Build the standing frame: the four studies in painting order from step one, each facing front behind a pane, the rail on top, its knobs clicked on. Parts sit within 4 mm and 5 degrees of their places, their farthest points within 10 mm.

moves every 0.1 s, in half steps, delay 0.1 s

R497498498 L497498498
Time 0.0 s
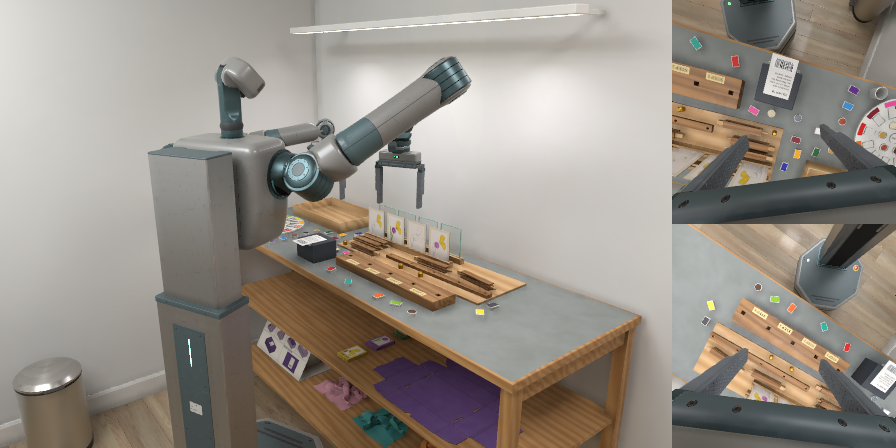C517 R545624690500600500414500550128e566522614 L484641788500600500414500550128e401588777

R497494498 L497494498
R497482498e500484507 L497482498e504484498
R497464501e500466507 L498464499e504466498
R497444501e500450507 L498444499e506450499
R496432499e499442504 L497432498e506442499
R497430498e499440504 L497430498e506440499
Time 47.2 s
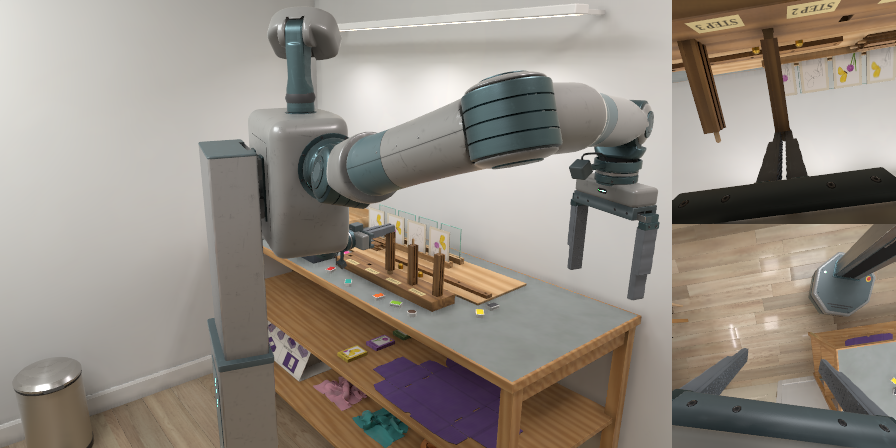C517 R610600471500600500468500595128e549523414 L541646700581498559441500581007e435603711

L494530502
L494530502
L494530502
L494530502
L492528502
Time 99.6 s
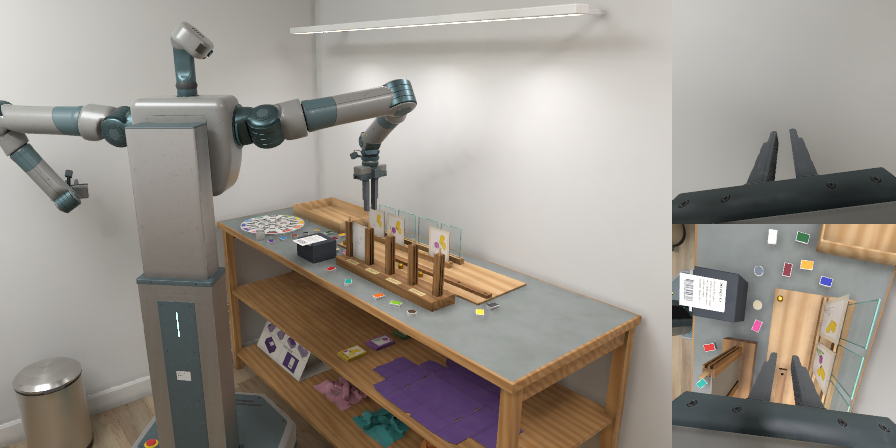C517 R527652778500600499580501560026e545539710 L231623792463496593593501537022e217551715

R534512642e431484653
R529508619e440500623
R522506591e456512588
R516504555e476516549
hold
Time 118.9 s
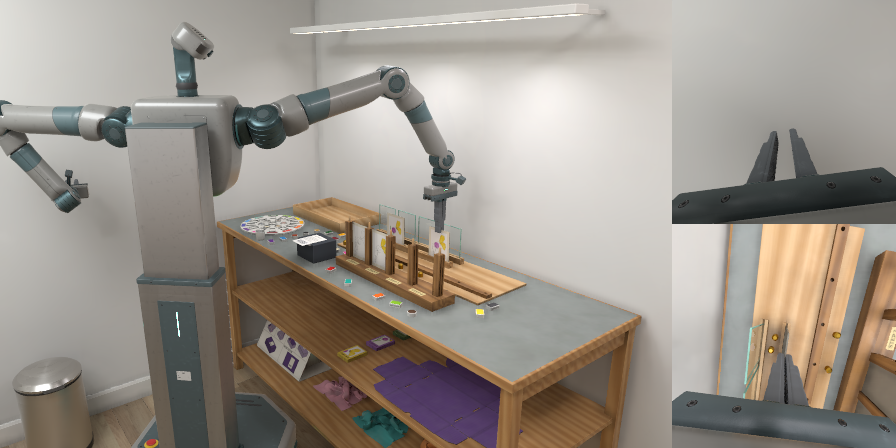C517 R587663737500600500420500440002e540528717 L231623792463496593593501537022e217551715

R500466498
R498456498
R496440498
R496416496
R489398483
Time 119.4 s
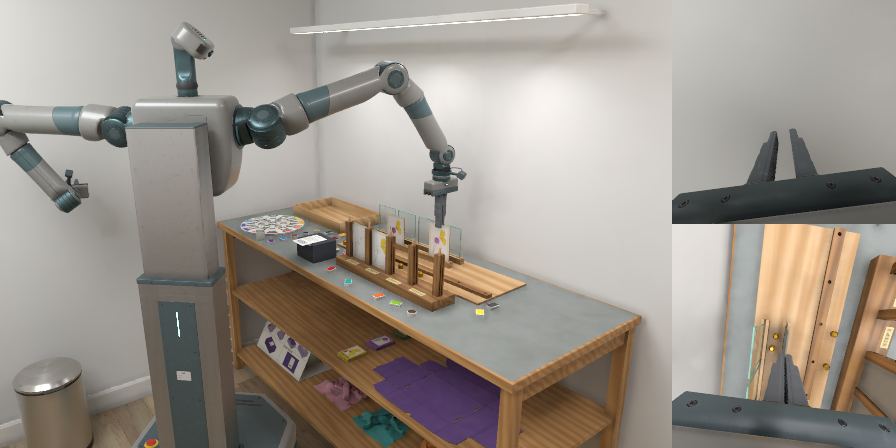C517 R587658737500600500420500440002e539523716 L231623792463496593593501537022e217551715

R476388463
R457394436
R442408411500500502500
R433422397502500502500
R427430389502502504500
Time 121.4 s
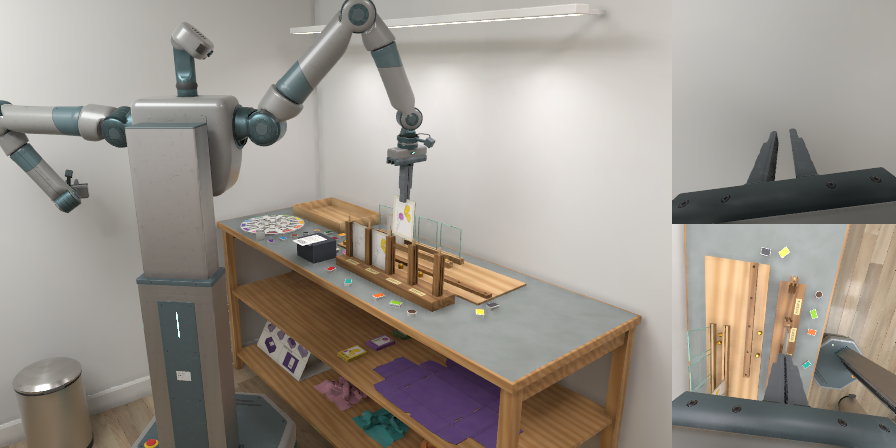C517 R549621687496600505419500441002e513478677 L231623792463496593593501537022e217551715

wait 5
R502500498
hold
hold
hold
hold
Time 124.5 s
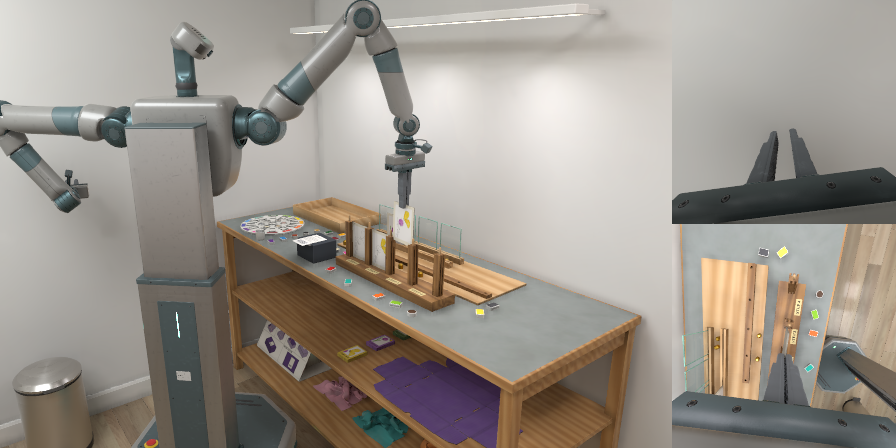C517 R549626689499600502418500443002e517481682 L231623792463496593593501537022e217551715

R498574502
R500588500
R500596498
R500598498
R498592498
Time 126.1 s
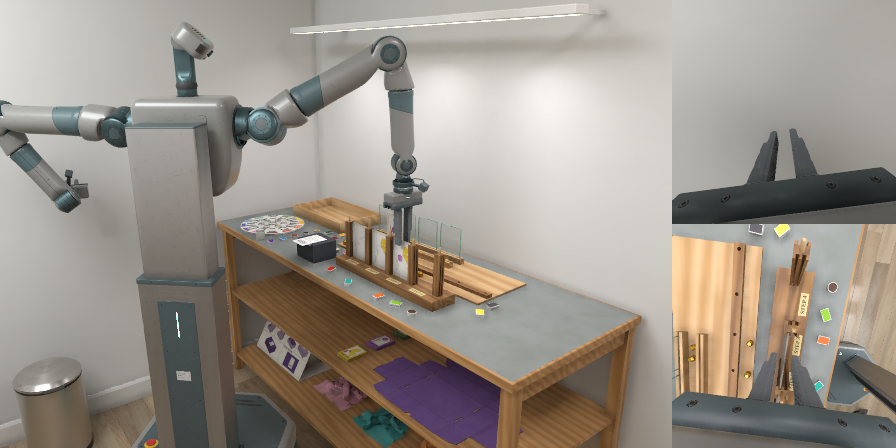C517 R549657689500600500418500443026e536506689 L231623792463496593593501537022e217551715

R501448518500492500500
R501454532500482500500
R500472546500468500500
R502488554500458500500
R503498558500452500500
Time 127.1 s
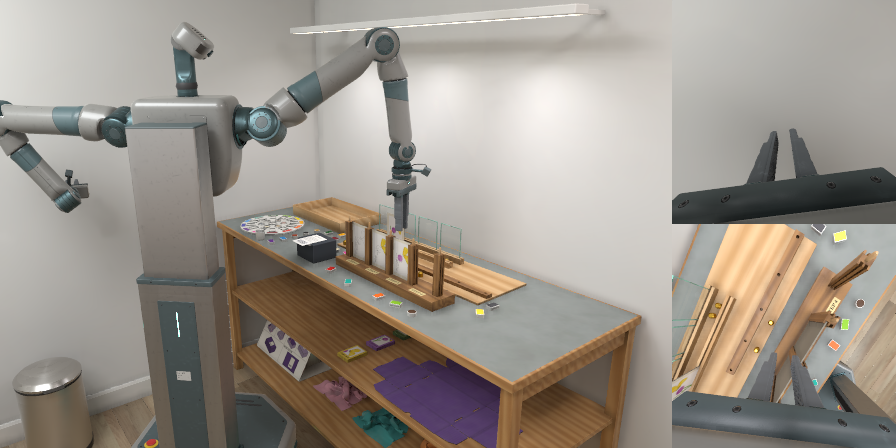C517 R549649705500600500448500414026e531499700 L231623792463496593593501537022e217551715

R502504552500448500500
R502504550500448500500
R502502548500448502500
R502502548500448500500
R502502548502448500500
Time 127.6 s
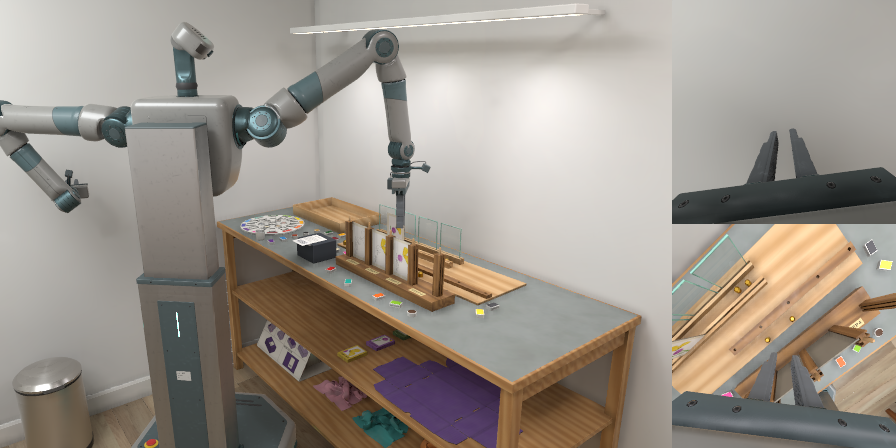C517 R550650716500600499482499402026e530501706 L231623792463496593593501537022e217551715

R500502546502448500500e504510510
R502502546502448500500
R502502544500448500500
R502502544500446500500
R502502544500446500500
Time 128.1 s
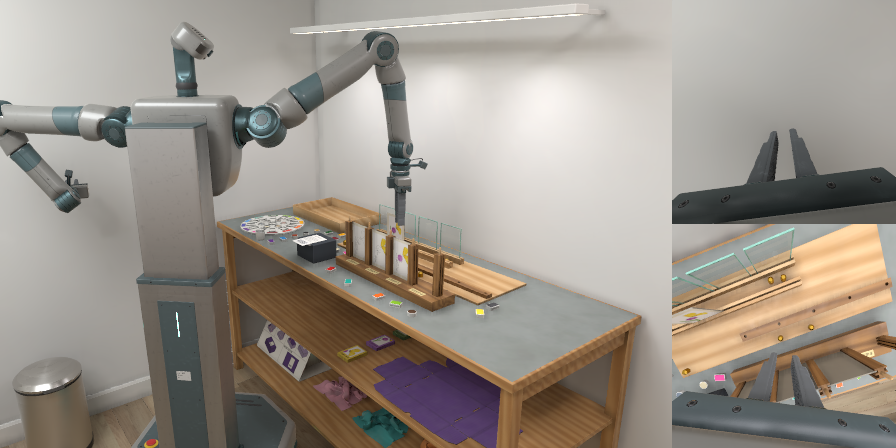C517 R550651725500600500518500402026e531502709 L231623792463496593593501537022e217551715

R502502546500446500500
R502502546502448500500
R500502544500448500500
R502502542502448500500
R502502542500448500500
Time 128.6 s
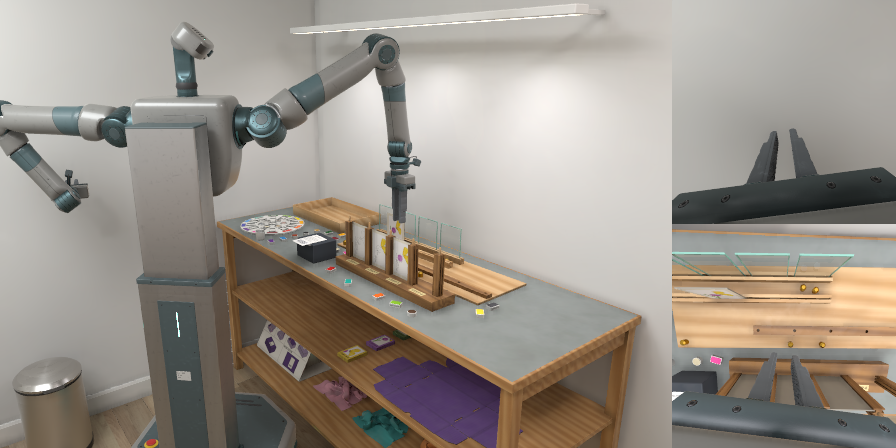C517 R550651734500600500552499414026e531505711 L231623792463496593593501537022e217551715

R502502544500448500500
R502502544500448500500
R502502544500448500500
R502502544500448502500
R502502542502450500500
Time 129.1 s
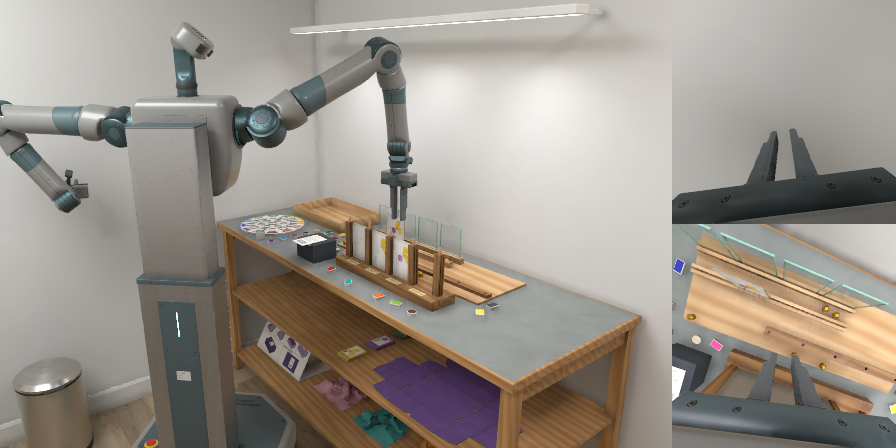C517 R551652743500600499578499438026e533508712 L231623792463496593593501537022e217551715

R501500532502462500500
hold
hold
hold
hold
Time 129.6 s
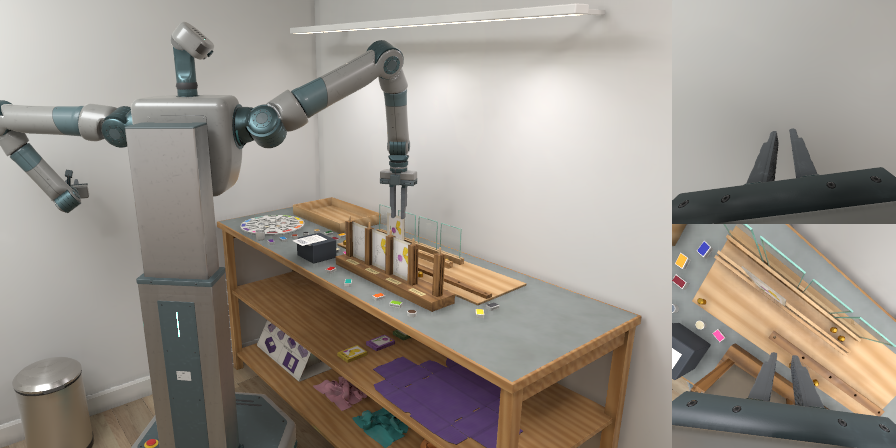C517 R551653749500600500591500458026e534510712 L231623792463496593593501537022e217551715

R501500512500484500500
R501502526500468500500
R502502540500454500500
R502502546500450500500
R502502548500448500500
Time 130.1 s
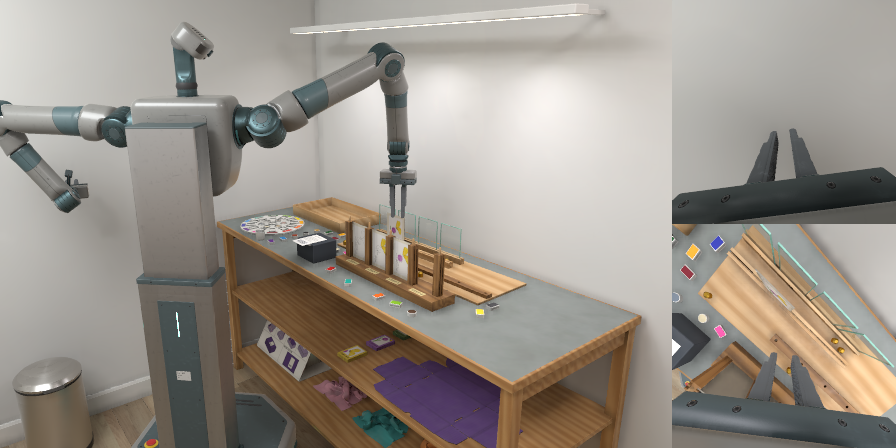C517 R551653753500600500596499473026e535512712 L231623792463496593593501537022e217551715

R502502548500448500500
R502502550500448500500
R502502550500448500500
R502502552500448500500
R502502554502446500500
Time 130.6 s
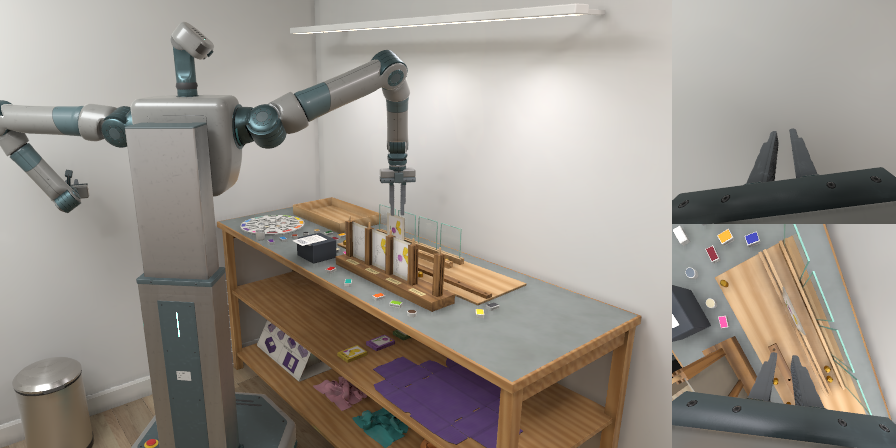C517 R551654763500600499600500508026e538518713 L231623792463496593593501537022e217551715

R501504558502446500500
R503504560502448502500
R503504564500448500500
R503504566500450500500
R501502562500454500500
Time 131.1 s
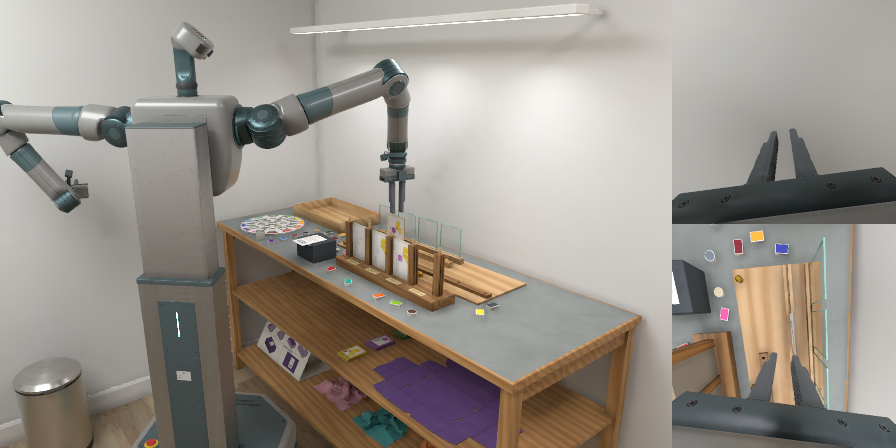C517 R552655775500600500590500543026e539525717 L231623792463496593593501537022e217551715

R500502552502464500500
R500500534502476500500
hold
hold
hold
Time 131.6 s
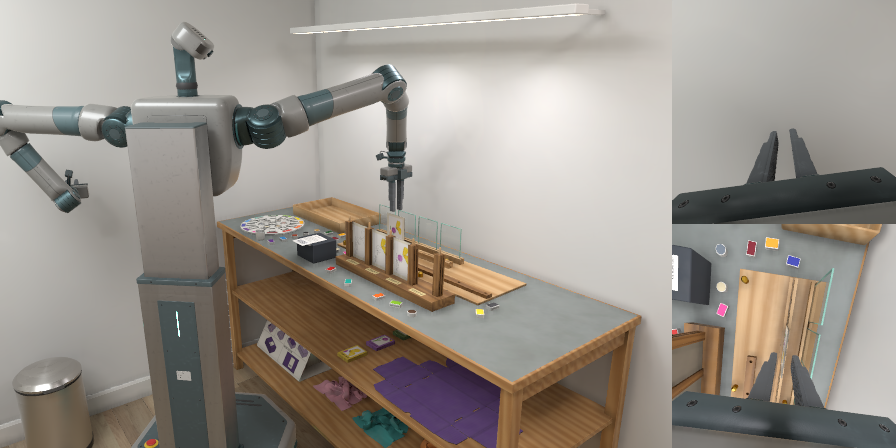C517 R552655784500600500580500560026e539530723 L231623792463496593593501537022e217551715

hold
R498510500
R498522500
R498532502
R500536502
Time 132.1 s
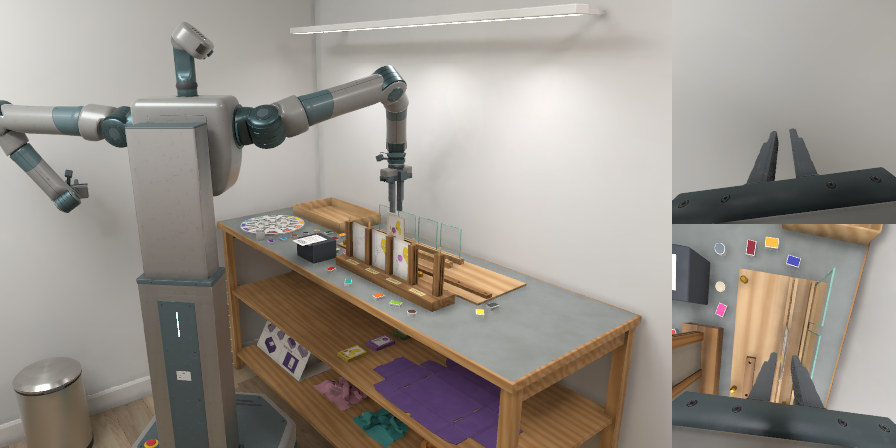C517 R552657784500600500580500560026e539531723 L231623792463496593593501537022e217551715

R500534500
R500528498
R500518498
hold
hold
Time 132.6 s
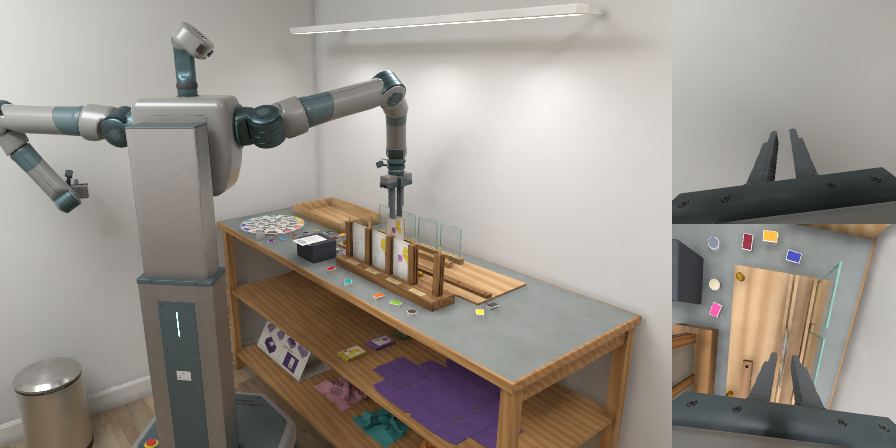C517 R552663785500600500580500560026e538535726 L231623792463496593593501537022e217551715

hold
R500498498500500500474
hold
hold
hold
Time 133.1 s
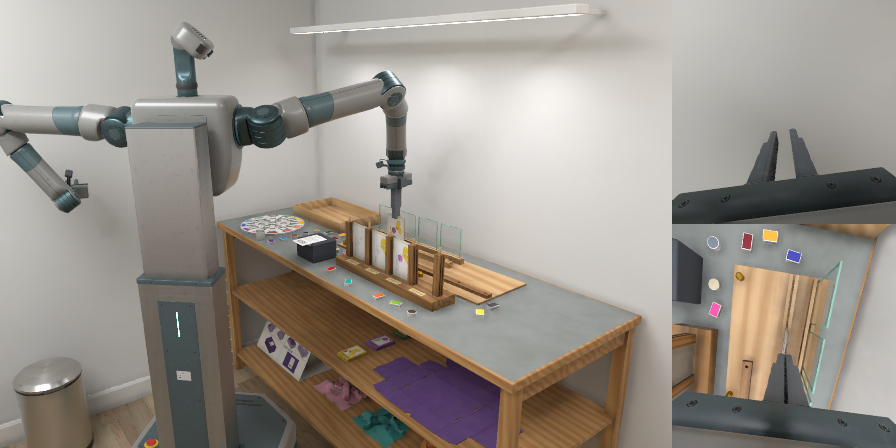C517 R552663785500600500580500560002e538535726 L231623792463496593593501537022e217551715

hold
R500486498
R500472498
R498458498
R498446498
R500420494
R503398484
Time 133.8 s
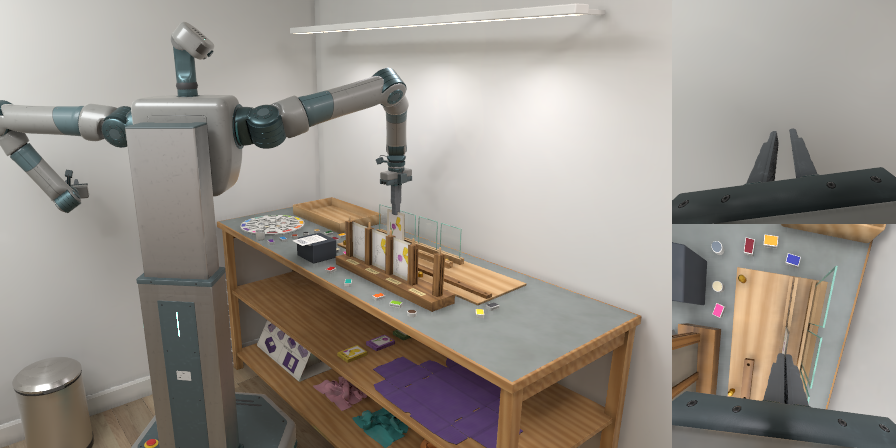C517 R552658785500600500580500560002e538532724 L231623792463496593593501537022e217551715

R508394452
R516406415498502500500
R519428383e511450384
R524448365e507454382
R524460357496500500500
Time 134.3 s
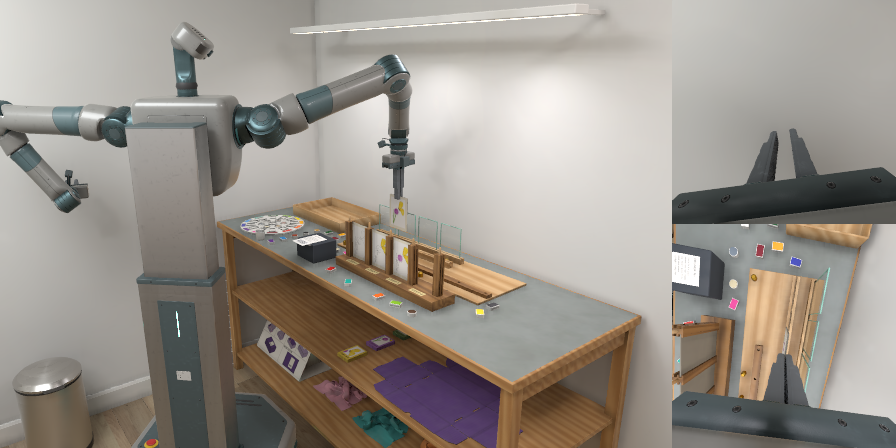C517 R554640775501600501580499560002e540521708 L231623792463496593593501537022e217551715

R525464351
R525464349496500498500
R525464347
R525464345496502498500e466438406
R525464345e462438414
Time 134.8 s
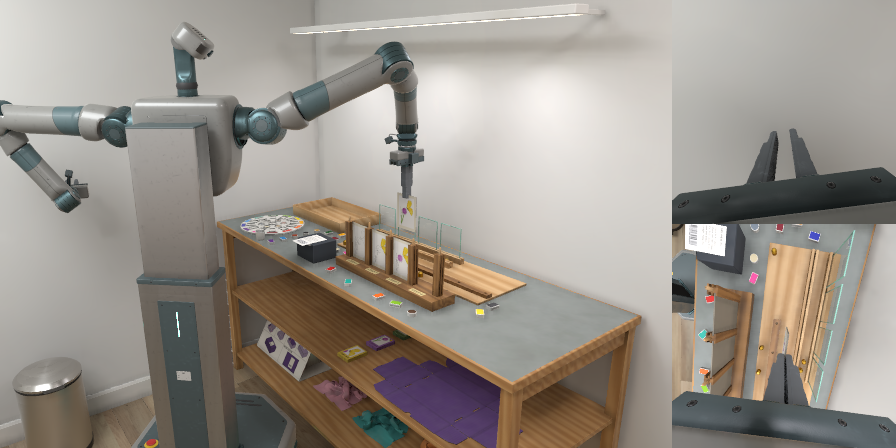C517 R559633747501600500580499560002e539511684 L231623792463496593593501537022e217551715

R527464345494502498500e458440416
R527462345e456448416
R527462345e454454414
R527462345
R527462347496502500500
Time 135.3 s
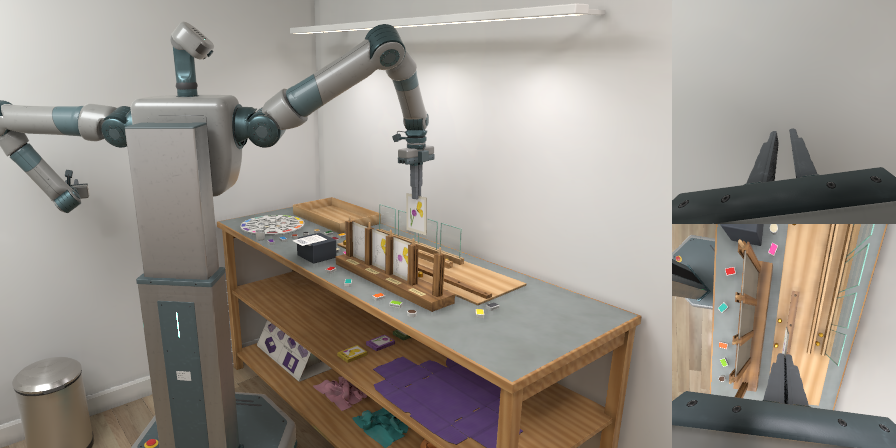C517 R564626718502600498580499560002e531500666 L231623792463496593593501537022e217551715

R527464347
R527464347496502498500
R525464349
R509468352496500498500
R490476361
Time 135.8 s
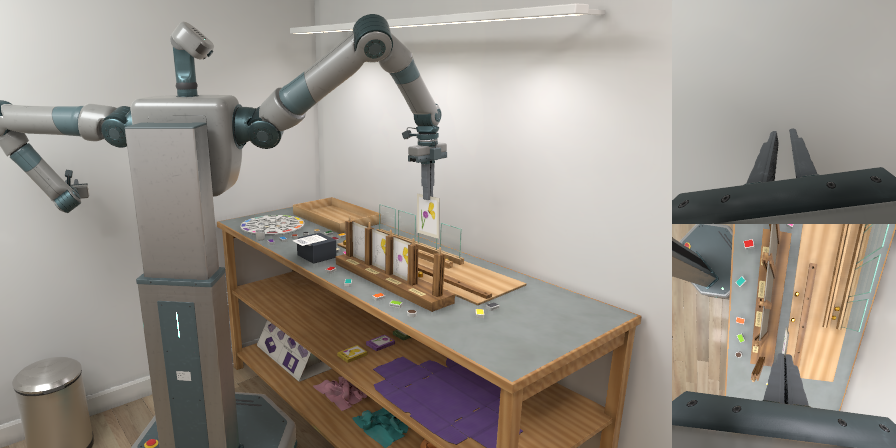C517 R570619688503600497581499559002e521495648 L231623792463496593593501537022e217551715

R469490389
R460504420
R464516454
R479526479
R490524494
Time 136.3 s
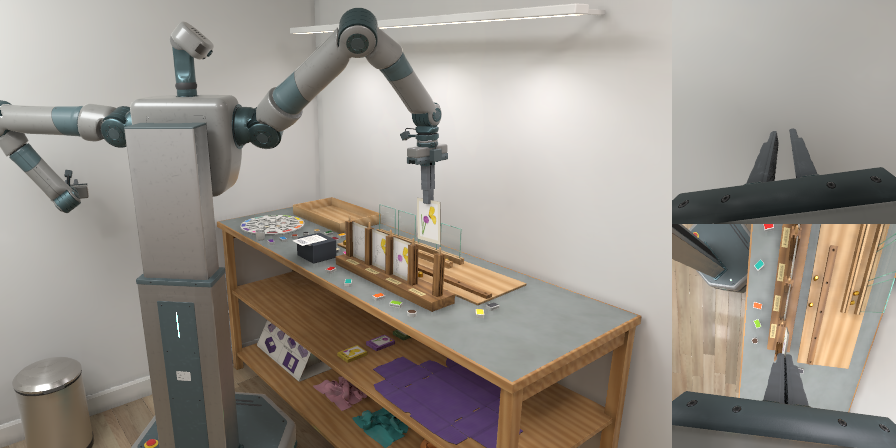C517 R565618668504600496581499559002e512492637 L230623792463496593593501537022e217551715

hold
hold
hold
hold
hold
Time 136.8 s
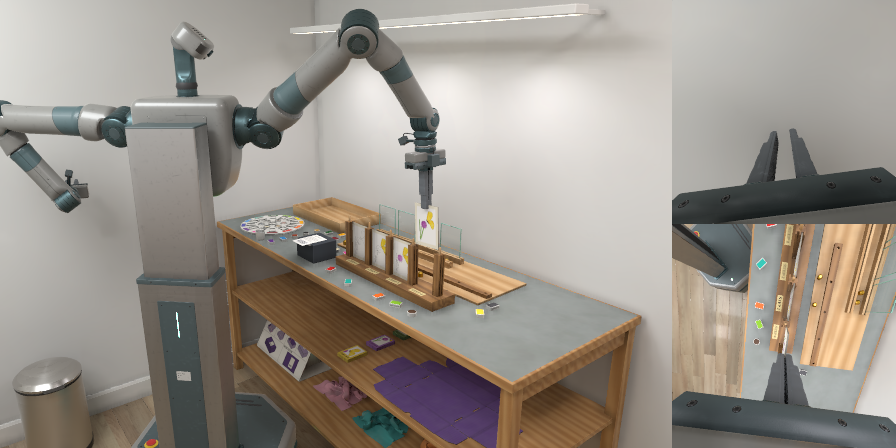C517 R564621667503600495581500559002e513493637 L231623792463496593593501537022e217551715

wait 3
R500498500
hold
hold
R502500500
R504506502500496500500
R504510502
R504512502500496500500
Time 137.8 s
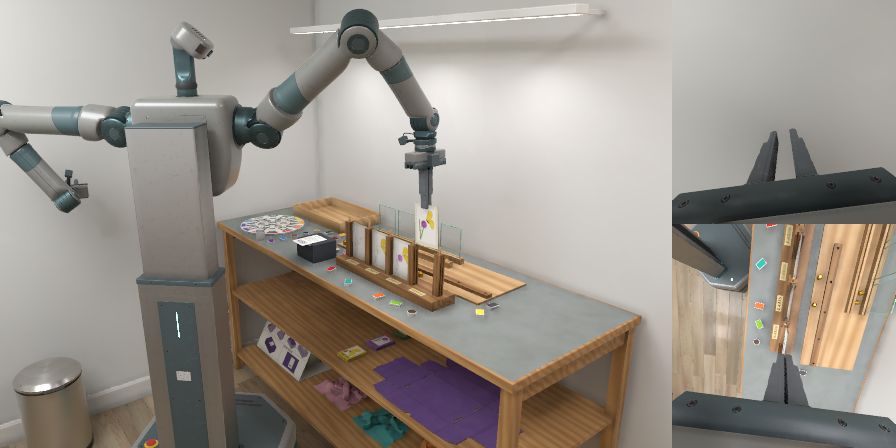C517 R564621667504600495581500559002e513493637 L231623792463496593593501537022e217551715

R502510502
R498508504
R496508504
R496508504
R498510502
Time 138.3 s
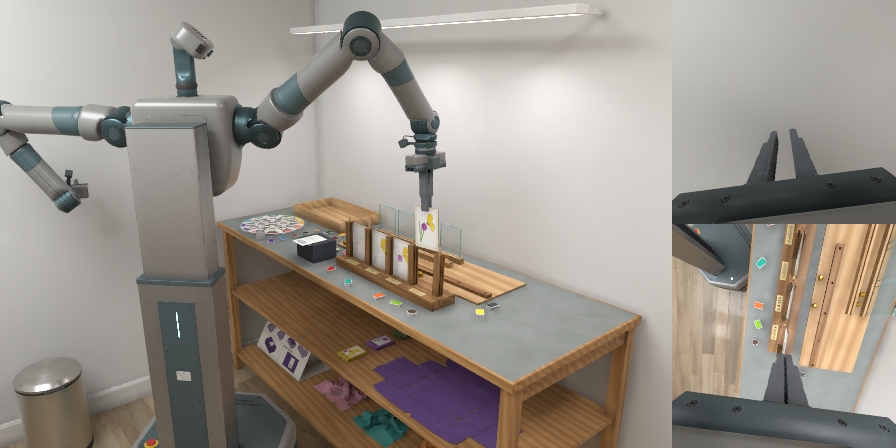C517 R564623668504600495580500561002e514494638 L231623792463496593593501537022e217551715

R502510498504500502500
R504510494506500504500
hold
R502504496
hold
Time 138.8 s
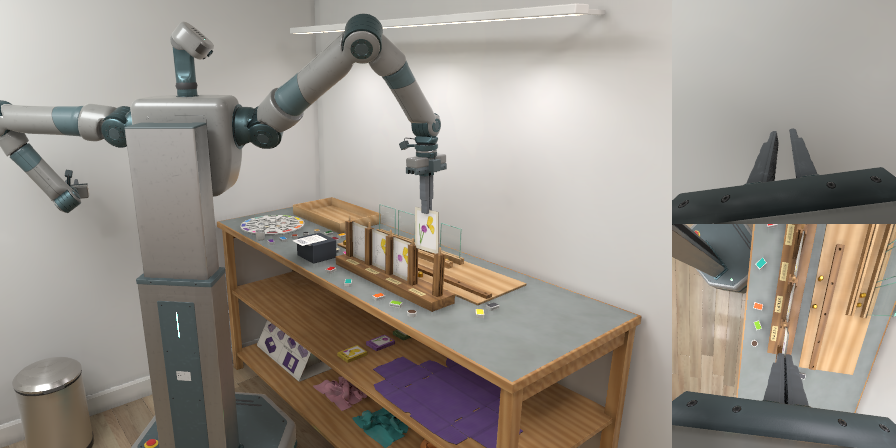C517 R565625668502600497579500561002e515496636 L231623792463496593593501537022e217551715

hold
R502508498502500502500
R504516496504500504500
R506530494
R504540494504500504500
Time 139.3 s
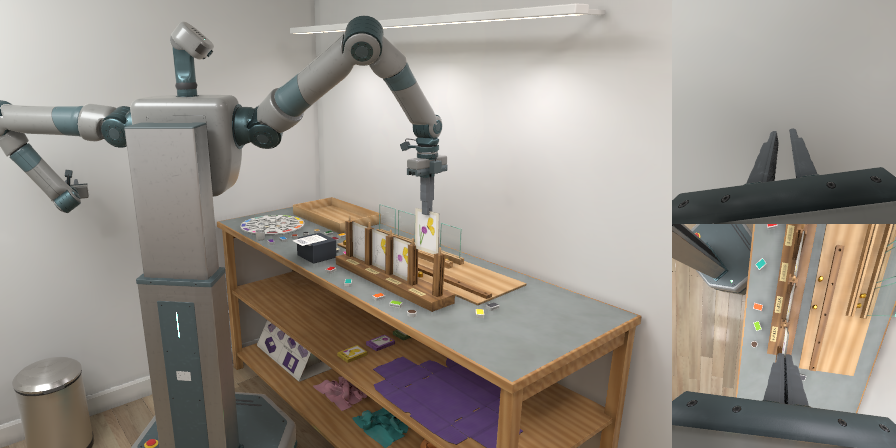C517 R565626667501600498580500561002e516498635 L230623792463496593593501537022e217551715

R502554494
R502568498
R500578498
R500584500
R500586498
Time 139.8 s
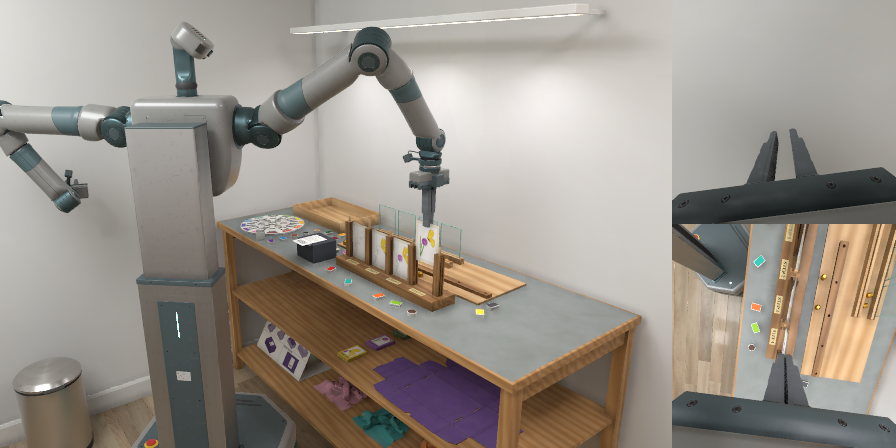C517 R566637667499600500579501561002e521505635 L231623792463496593593501537022e217551715

R500584498
R498576498
R498562500
R500546500
R500532500
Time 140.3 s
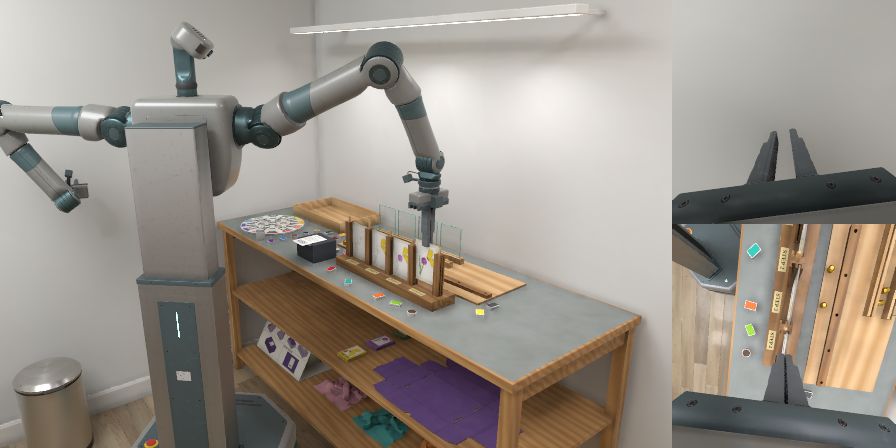C517 R566652666499600500580501560002e529514640 L231623792463496593593501537022e217551715

R500520500
R500510500500498500524
hold
hold
hold
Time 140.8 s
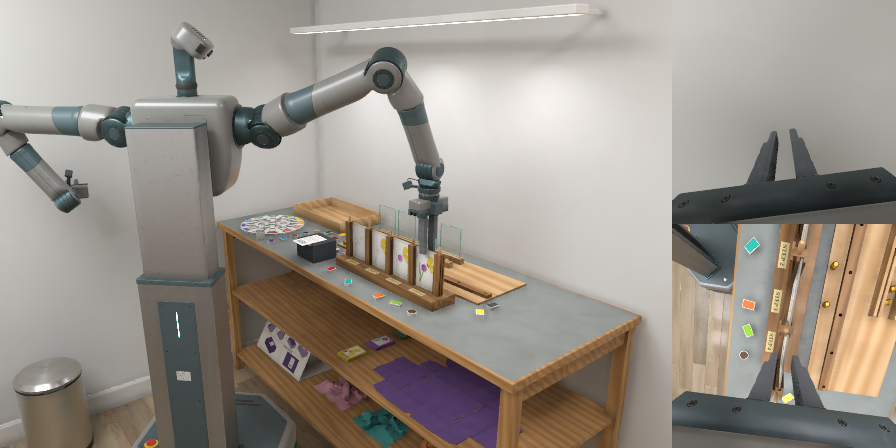C517 R566657667499600499580501560026e531516642 L231623792463496593593501537022e217551715

R498496498
R498478498
R498456498
R500420498
R498396500
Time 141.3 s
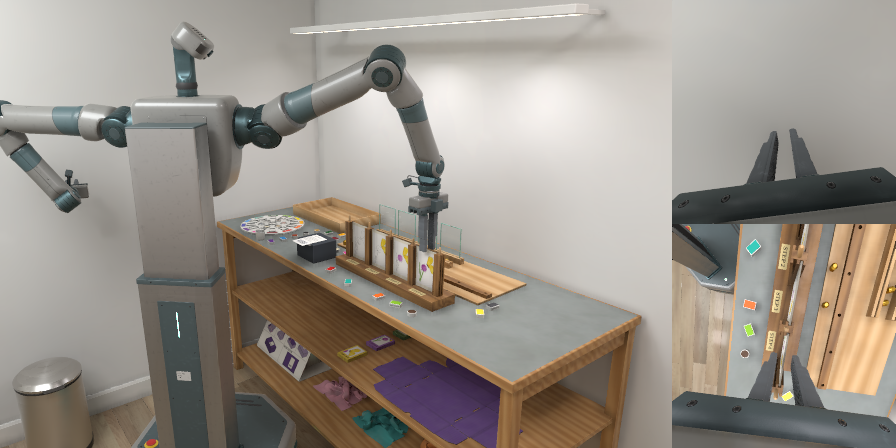C517 R566653666499600499579501561026e530515641 L231622792463496593593501537022e217551715

R498396500
R498414500
R498446500
hold
hold
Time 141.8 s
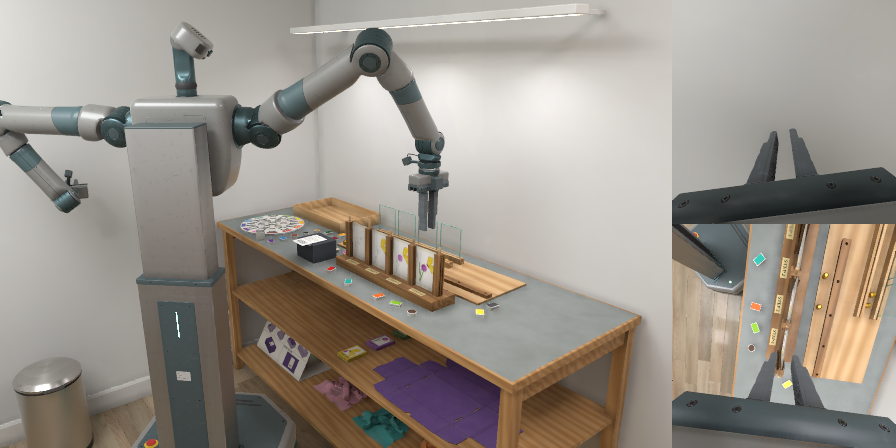C517 R565637666500600499579501561026e521505636 L230623792463496593593501537022e217551715

hold
hold
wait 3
R500494500 L500494500
R500482500e500482500 L500482500e500484500
R500462500e500462500 L500464500e500464500
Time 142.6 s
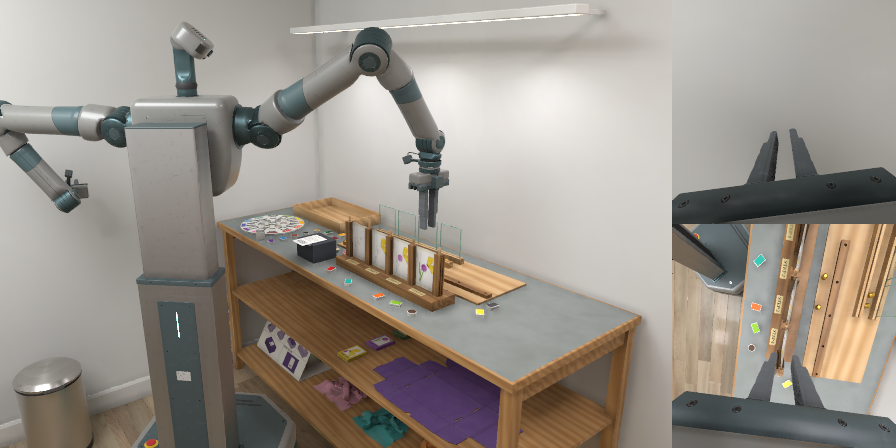C517 R565636666499600499579501561026e521504636 L231623792463496593593501537022e217551715

R500444498e498444500 L500444500e500446500
R500432498e496436498 L500434498e500434498
R500430498e494434498 L500430498e500430498
R500434500e496438498 L500434498e500434498
R500448500e504446502 L500448500e500448502
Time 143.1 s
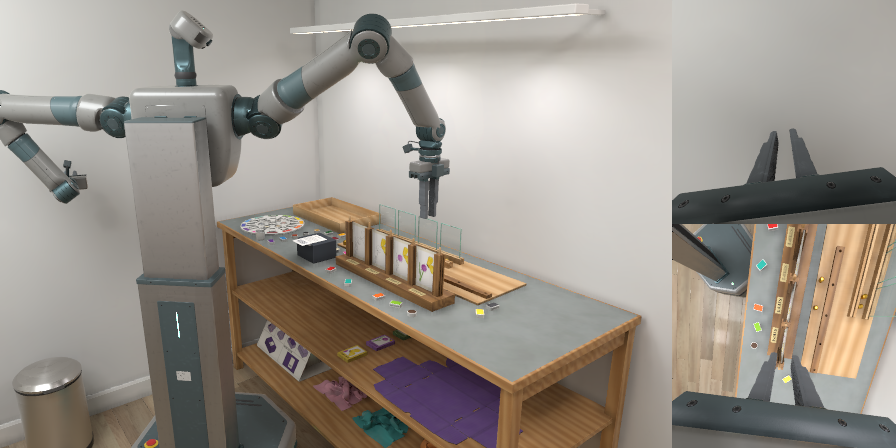C517 R566626666499600499579501561026e520494636 L231613792463496593593501537022e217541715

Re506464502
hold
hold
hold
hold
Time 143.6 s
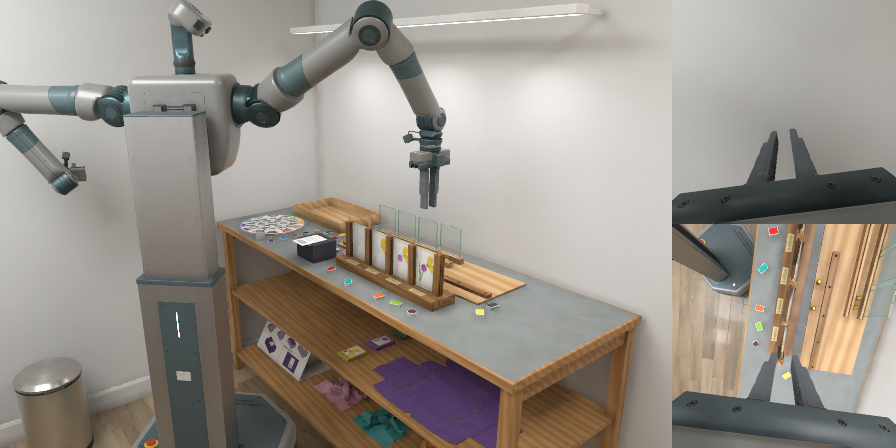C517 R566620667499600499579501561026e521488636 L231606792463496593593501537022e217535715

R499504520
R498512544
R498522584
R499530616 L500498500
R500536636
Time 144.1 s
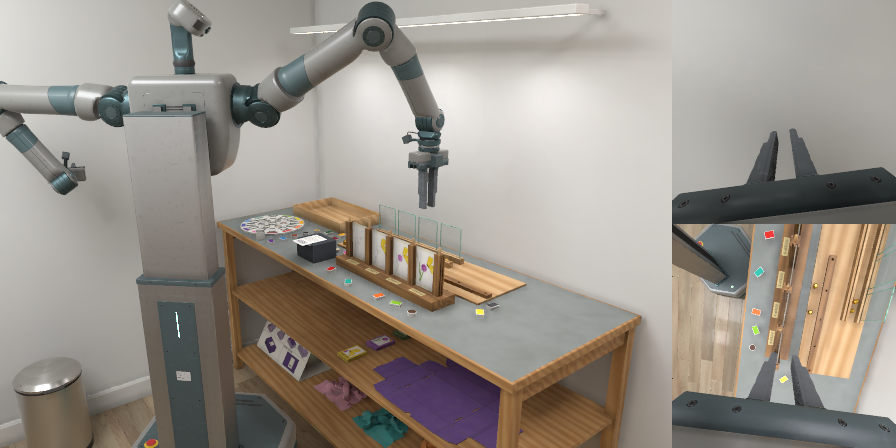C517 R565622674499600499579501561026e523488639 L231606792463496593593501537022e217535715

R497540646
R497542648
R495542648
R497540648502500498500
R497540648
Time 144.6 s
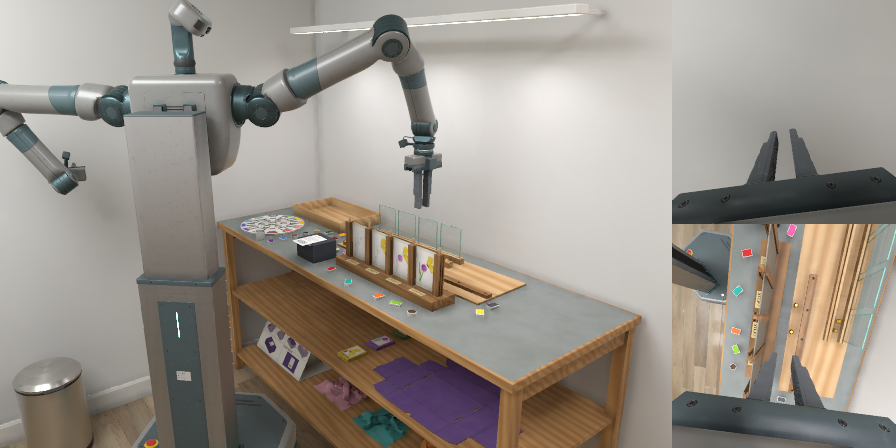C517 R565630702499600499579501561026e535495657 L231606792463496593593501537022e217534715

R497540648
R497540648
R497540648
R497540648
R497540646
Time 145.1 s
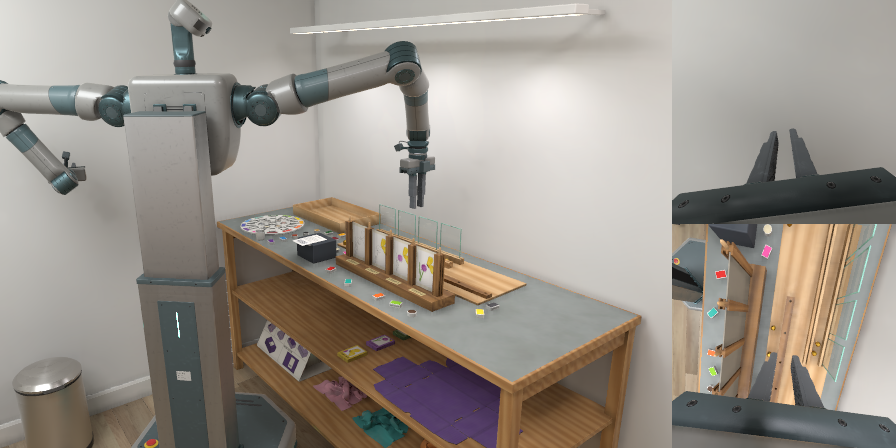C517 R565638732499600499579501561026e544513670 L231606792463496593593501537022e217534715

R497540646
R499540646e510726550
R499540646e491730570
R499540648
R495540654
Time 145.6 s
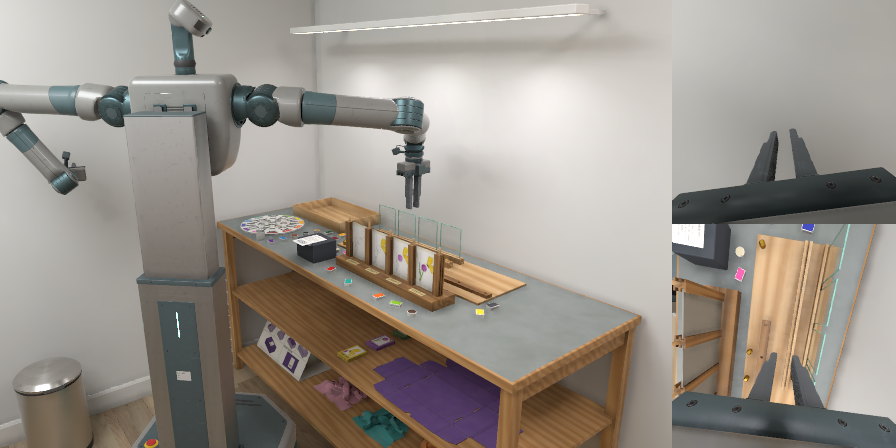C517 R565646760499600499579501561026e549551679 L231606792463496593593501537022e217534715

R493540652
R494536646
R495528624
R496520594
R498510556
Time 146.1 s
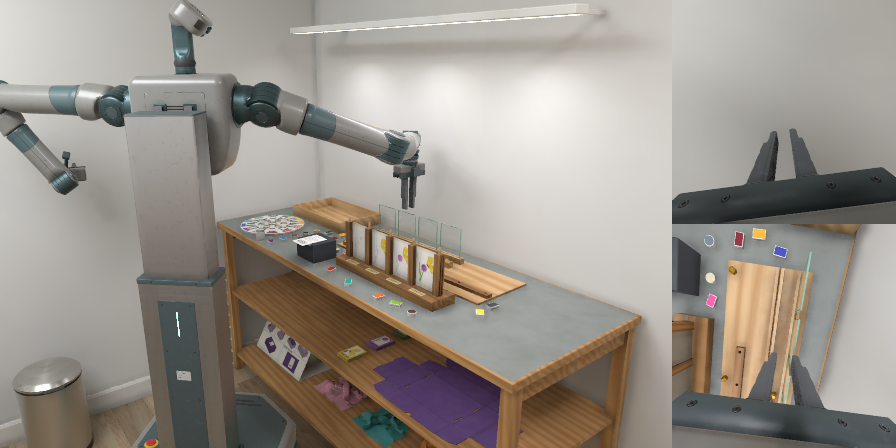C517 R564654788499600499580502560026e540579705 L231606792463496593593501537022e217534715

R501502528502500496500
hold
R502498502
hold
hold
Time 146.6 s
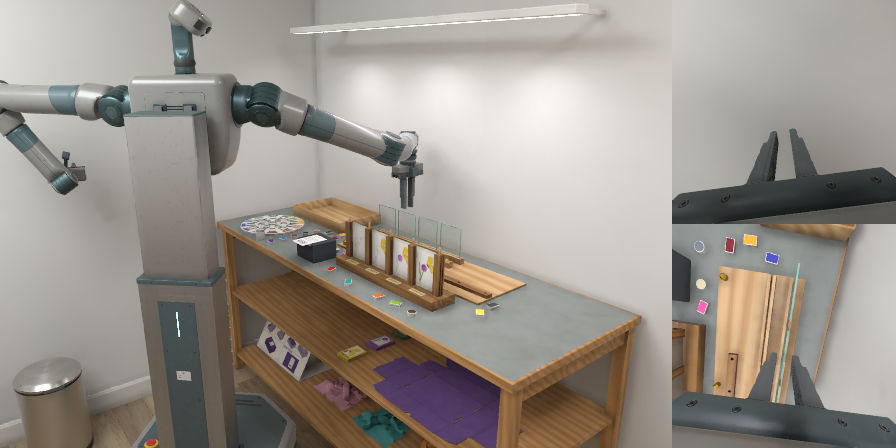C517 R564655793500600500580500560026e538581713 L231606792463496593593501537022e217534715

R500514500
R500528500
R500536500
R500536500
R500524500
hold
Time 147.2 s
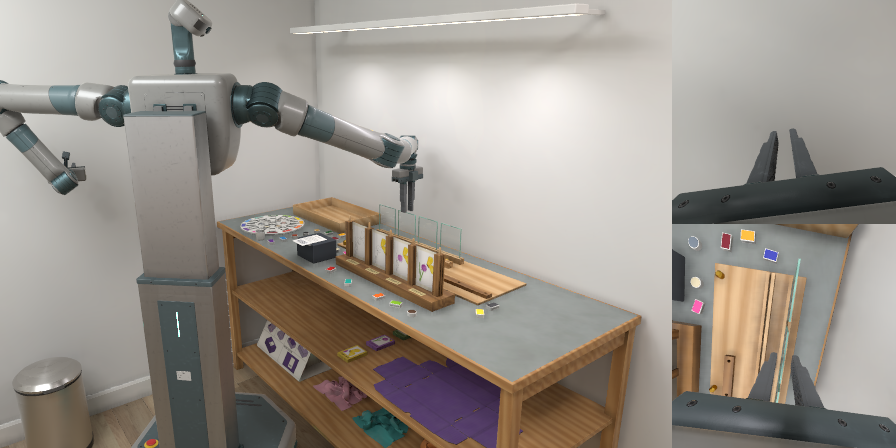C517 R564660794500600500580500560026e537583714 L231606792463496593593501537022e217534715

hold
hold
R498498498500500500474
hold
hold
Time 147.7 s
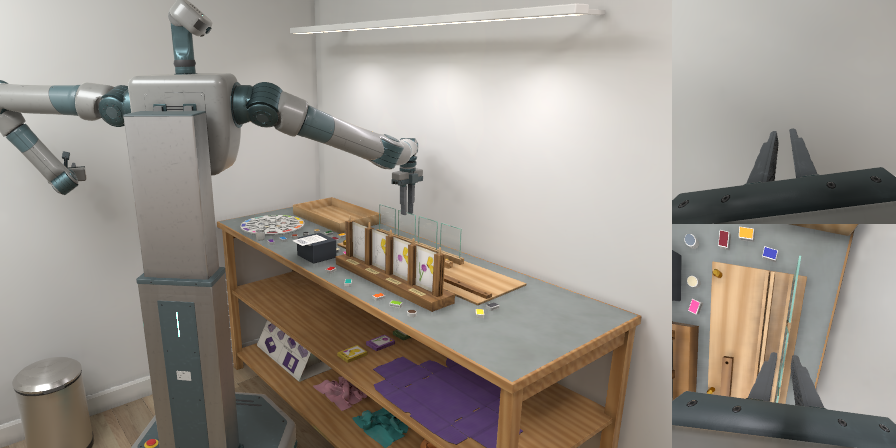C517 R564662794500600500580500560020e536584714 L231606792463496593593501537022e217534715

hold
R500496498
R500484498
R500470498
R500454498
R498442498
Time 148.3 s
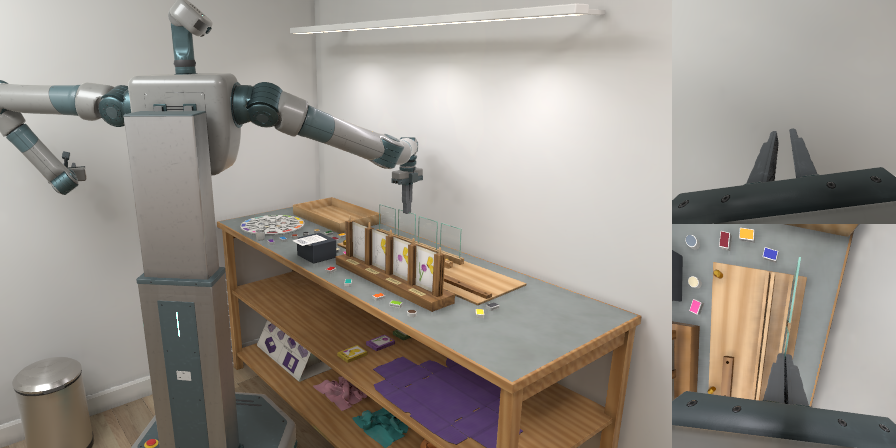C517 R564660794500600500580500560002e536583714 L231606792463496593593501537022e217534715

R496416496
R489392487
R468386461
R443396431
R424414405498500500500e537446398
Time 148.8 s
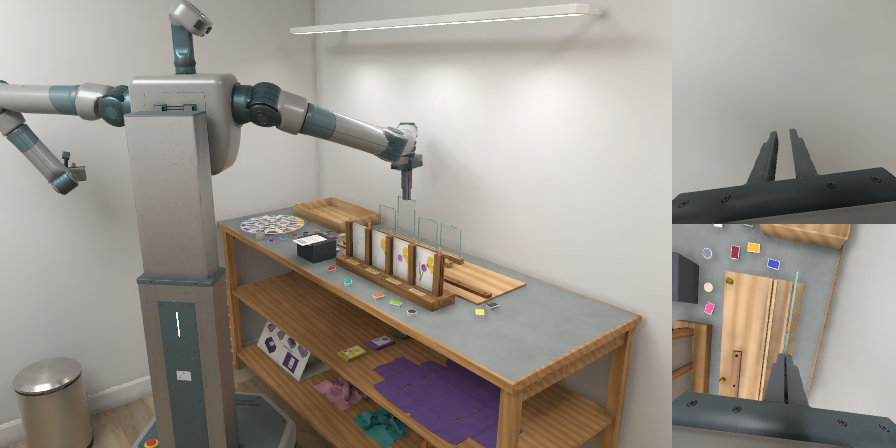C517 R563644793501600500580499560002e540577710 L231606792463496593593501537022e217534715

R411428390496500500500e535432391
R405436386e531418393
R401440383496502500500
R401440383496502500500
R399440381
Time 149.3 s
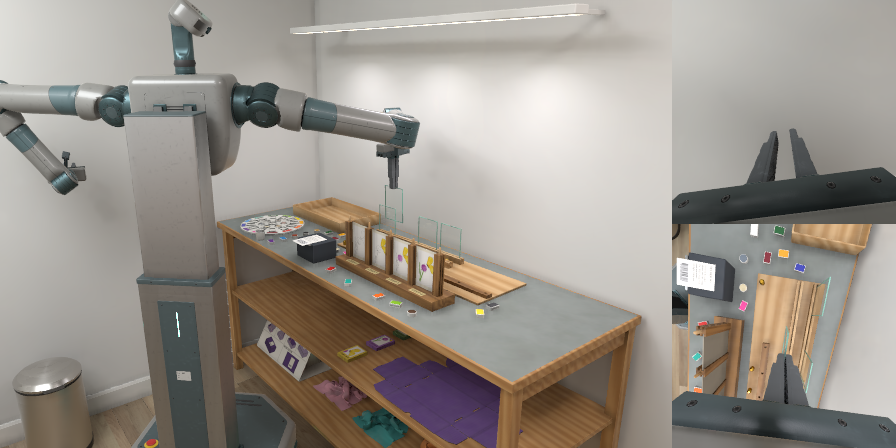C517 R547629773503600499580498560002e547562689 L231606792463496593593501537022e217534715

R399440381494500502500
R399440381494500502500
R399442381494502502500
R401446383
R407460396
